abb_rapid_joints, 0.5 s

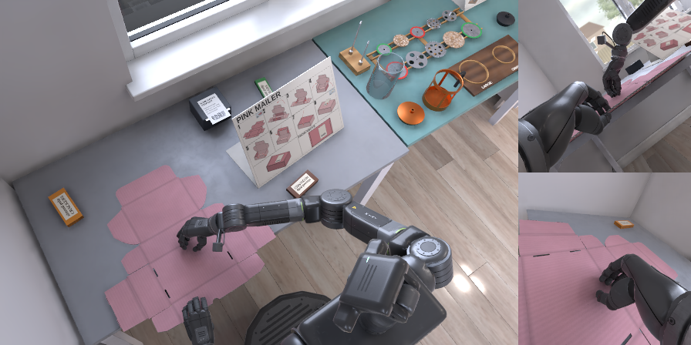R joints 57 -1 -76 66 49 -40 31, 482 206 22, -13 33 -94, 77 63 12, 18, tips 15 31 124, 21 64 125, 4 65 125, -13 65 122, -28 67 109. L joints -46 39 3 121 26 13 5, 304 269 30, 67 -25 -70, -67 21 -71, 0, tips 16 -42 121, 21 -57 124, 4 -57 123, -12 -56 122, -28 -57 109. Torso joints 298. Base. Camera 42 315 1428, 34 -29 -89, -56 -83 5
T_ROB_R: MoveAbsJ [56.6,-1.1,-75.8,65.9,49.1,-40.1,31.0], vmax, fine, tool0;
T_ROB_R: g_MoveTo 18.2;
T_ROB_R: Set_thumb [15.3,31.1,123.5];
T_ROB_R: Set_index [20.9,64.0,125.5];
T_ROB_R: Set_middle [4.1,64.6,125.1];
T_ROB_R: Set_ring [-12.7,65.4,121.9];
T_ROB_R: Set_little [-27.7,67.4,109.5];
T_ROB_L: MoveAbsJ [-46.1,39.2,2.9,121.3,25.8,12.8,4.9], vmax, fine, tool0;
T_ROB_L: g_MoveTo 0.0;
T_ROB_L: Set_thumb [16.5,-42.2,121.1];
T_ROB_L: Set_index [21.4,-57.2,124.3];
T_ROB_L: Set_middle [3.6,-57.1,123.4];
T_ROB_L: Set_ring [-12.5,-55.8,121.8];
T_ROB_L: Set_little [-27.6,-57.4,109.3];
Set_torso [297.9];
Set_base [0.0,0.0,0.0];

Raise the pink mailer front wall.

T_ROB_R: MoveAbsJ [56.0,-1.3,-76.2,64.4,50.2,-39.4,29.8], vmax, fine, tool0;
T_ROB_R: g_MoveTo 24.3;
T_ROB_R: Set_thumb [15.0,24.7,125.3];
T_ROB_R: Set_index [20.9,64.2,125.5];
T_ROB_R: Set_middle [4.1,64.1,125.7];
T_ROB_R: Set_ring [-13.8,74.2,124.7];
T_ROB_R: Set_little [-27.5,68.1,109.4];
T_ROB_L: MoveAbsJ [-36.6,49.5,8.9,132.1,37.0,-25.2,17.2], vmax, fine, tool0;
T_ROB_L: Set_thumb [19.2,-67.0,108.2];
T_ROB_L: Set_index [19.9,-40.6,116.9];
T_ROB_L: Set_middle [4.3,-50.7,120.4];
T_ROB_L: Set_ring [-12.5,-55.5,121.8];
T_ROB_L: Set_little [-27.5,-57.7,109.3];
Set_base [-0.1,0.0,0.0];
